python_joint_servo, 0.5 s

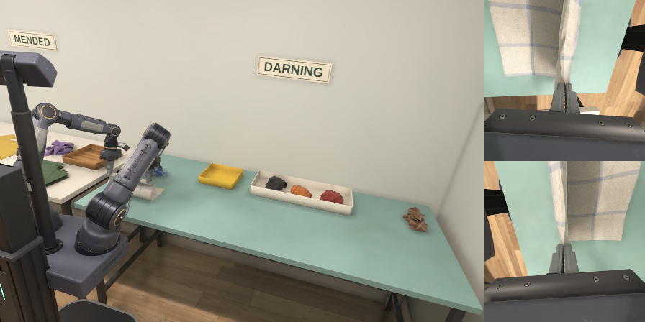R joints -2 45 21 78 -29 81 -57, 493 -108 110, -22 0 -98, 98 0 -22, 2. L joints -3 43 15 79 -26 79 -62, 493 130 110, -22 0 -98, -98 0 22, 2. Torso joints 458. Base. Camera -740 -907 861, 89 23 -40, 28 -96 8
right.servo_j([-0.036, 0.789, 0.373, 1.368, -0.509, 1.405, -1.002])
right.gripper.move(0.002)
left.servo_j([-0.055, 0.751, 0.270, 1.384, -0.454, 1.381, -1.077])
left.gripper.move(0.002)
torso.move(0.458)
base.move(0.000, 0.000, 0.000)

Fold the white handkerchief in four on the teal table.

right.servo_j([-0.048, 0.965, 0.351, 1.086, -0.495, 1.580, -1.088])
right.gripper.move(0.004)
left.servo_j([-0.057, 0.937, 0.256, 1.091, -0.439, 1.563, -1.155])
left.gripper.move(0.003)
